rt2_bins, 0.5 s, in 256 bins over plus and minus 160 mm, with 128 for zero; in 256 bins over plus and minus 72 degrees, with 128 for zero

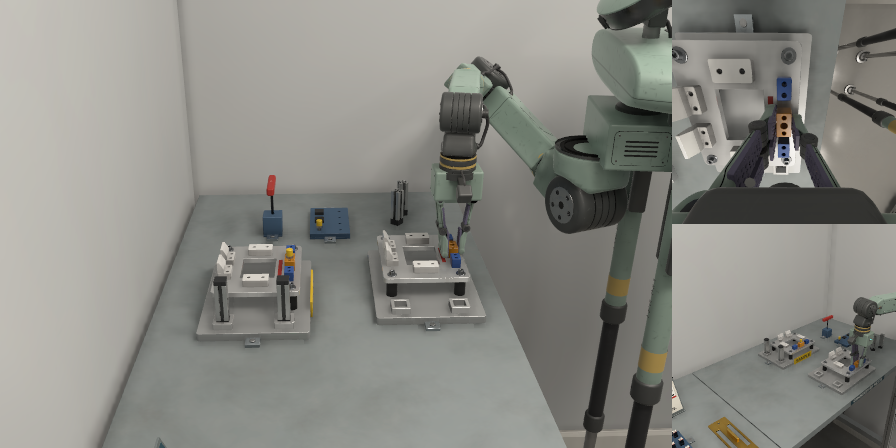R 469 82 76, 1 0 -100, -99 -14 -1, 17. Base. Camera 527 1350 669, 11 -91 -40, -99 -12 -1

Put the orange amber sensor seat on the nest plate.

0 128 127 127 129 128 128 196 128 128 128
